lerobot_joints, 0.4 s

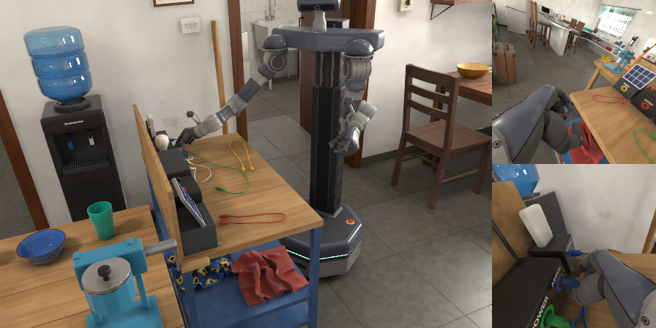R joints 45 45 -67 69 -17 -96 155, 565 -472 57, 60 -45 -67, -60 -80 0, 4, tips 15 34 125, 16 60 126, 7 45 63, -10 43 56, -22 42 51. L joints 42 -7 -8 127 35 -68 33, 450 270 152, 58 -58 -57, -71 -70 0, 12, tips 17 -28 107, 18 -67 107, 6 -43 74, -10 -40 66, -22 -40 59. Torso joints 564. Base. Camera 1712 815 815, -70 -54 -46, -58 81 -6
{"right_j1.pos": 44.9, "right_j2.pos": 45.2, "right_j3.pos": -66.8, "right_j4.pos": 69.4, "right_j5.pos": -16.9, "right_j6.pos": -96.0, "right_j7.pos": 154.8, "right_grip.pos": 4, "right_thumb_x.pos": 14.7, "right_thumb_y.pos": 33.6, "right_thumb_z.pos": 124.7, "right_index_x.pos": 15.6, "right_index_y.pos": 59.8, "right_index_z.pos": 125.6, "right_middle_x.pos": 6.8, "right_middle_y.pos": 45.0, "right_middle_z.pos": 63.0, "right_ring_x.pos": -10.0, "right_ring_y.pos": 42.8, "right_ring_z.pos": 55.9, "right_little_x.pos": -21.7, "right_little_y.pos": 41.5, "right_little_z.pos": 51.1, "left_j1.pos": 42.3, "left_j2.pos": -6.5, "left_j3.pos": -8.3, "left_j4.pos": 127.1, "left_j5.pos": 34.6, "left_j6.pos": -67.9, "left_j7.pos": 33.1, "left_grip.pos": 13, "left_thumb_x.pos": 17.5, "left_thumb_y.pos": -27.6, "left_thumb_z.pos": 106.6, "left_index_x.pos": 17.6, "left_index_y.pos": -66.5, "left_index_z.pos": 107.5, "left_middle_x.pos": 6.4, "left_middle_y.pos": -43.3, "left_middle_z.pos": 74.1, "left_ring_x.pos": -9.9, "left_ring_y.pos": -40.2, "left_ring_z.pos": 66.1, "left_little_x.pos": -21.7, "left_little_y.pos": -39.5, "left_little_z.pos": 59.2, "t1.pos": 563.8, "forward.pos": 0.0, "left.pos": 0.0, "turn_left.pos": 0.0}

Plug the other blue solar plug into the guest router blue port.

{"right_j1.pos": 44.9, "right_j2.pos": 45.0, "right_j3.pos": -66.6, "right_j4.pos": 67.7, "right_j5.pos": -17.0, "right_j6.pos": -94.4, "right_j7.pos": 155.2, "right_grip.pos": 0, "right_thumb_x.pos": 17.1, "right_thumb_y.pos": 45.6, "right_thumb_z.pos": 120.7, "right_index_x.pos": 17.6, "right_index_y.pos": 47.7, "right_index_z.pos": 121.6, "right_middle_x.pos": 6.8, "right_middle_y.pos": 45.1, "right_middle_z.pos": 62.5, "right_ring_x.pos": -10.3, "right_ring_y.pos": 42.5, "right_ring_z.pos": 56.0, "right_little_x.pos": -21.1, "right_little_y.pos": 40.7, "right_little_z.pos": 51.8, "left_j1.pos": 42.2, "left_j2.pos": -6.5, "left_j3.pos": -8.4, "left_j4.pos": 127.0, "left_j5.pos": 34.4, "left_j6.pos": -67.9, "left_j7.pos": 33.3, "left_grip.pos": 13, "left_thumb_x.pos": 17.4, "left_thumb_y.pos": -27.7, "left_thumb_z.pos": 106.6, "left_index_x.pos": 17.2, "left_index_y.pos": -67.0, "left_index_z.pos": 107.0, "left_middle_x.pos": 6.4, "left_middle_y.pos": -43.4, "left_middle_z.pos": 74.2, "left_ring_x.pos": -9.9, "left_ring_y.pos": -40.2, "left_ring_z.pos": 66.2, "left_little_x.pos": -21.3, "left_little_y.pos": -39.6, "left_little_z.pos": 58.5, "t1.pos": 563.7, "forward.pos": 0.0, "left.pos": 0.0, "turn_left.pos": 0.0}
